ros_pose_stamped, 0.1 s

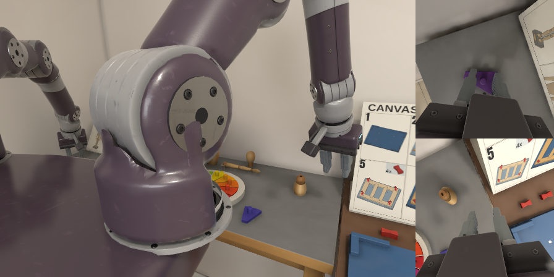R 488 -390 133, 41 -17 -90, -37 -93 1, 31. L 559 550 27, 29 36 -89, 79 -62 0, 31. Base. Camera -139 -314 383, 89 36 -29, 37 -93 -2
right_pose: {position: {x: 0.4881, y: -0.3904, z: 0.1334}, orientation: {x: 0.957, y: -0.181, z: 0.220, w: 0.047}}
right_gripper: {position: 0.0314}
left_pose: {position: {x: 0.5593, y: 0.5504, z: 0.0268}, orientation: {x: -0.873, y: -0.425, z: -0.215, w: 0.104}}
left_gripper: {position: 0.0314}
base: {forward: 0.0000, left: 0.0000, turn_left: 0.000}

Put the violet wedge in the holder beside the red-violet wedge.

right_pose: {position: {x: 0.4881, y: -0.3904, z: 0.1340}, orientation: {x: 0.958, y: -0.181, z: 0.219, w: 0.046}}
left_pose: {position: {x: 0.5588, y: 0.5503, z: 0.0265}, orientation: {x: -0.873, y: -0.425, z: -0.215, w: 0.104}}
left_gripper: {position: 0.0004}
